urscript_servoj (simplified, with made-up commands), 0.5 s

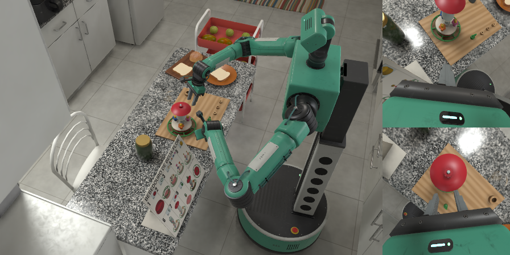R joints 63 24 -69 96 -121 87 20, 624 -32 212, 22 17 -96, 71 -71 3, 40. L joints 61 61 -80 125 -118 52 15, 510 181 200, 34 -44 -83, -78 -62 1, 0. Torso joints 712. Base. Camera 212 1365 1647, 19 -63 -75, -96 -27 -1
right: servoj([1.1054, 0.4124, -1.2064, 1.6784, -2.1151, 1.5108, 0.3482])
right: rq_move(163)
left: servoj([1.0586, 1.0733, -1.3900, 2.1858, -2.0621, 0.9082, 0.2582])
left: rq_move(255)
set_torso([0.712])
set_base([0.000, 0.000, 0.0000])

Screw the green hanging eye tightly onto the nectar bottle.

right: servoj([1.0289, 0.4929, -1.3511, 1.7499, -2.0615, 1.5791, 0.1155])
left: servoj([1.0587, 1.0732, -1.3901, 2.1846, -2.0615, 0.9077, 0.2572])
left: rq_move(254)
set_base([0.000, 0.000, 0.0001])
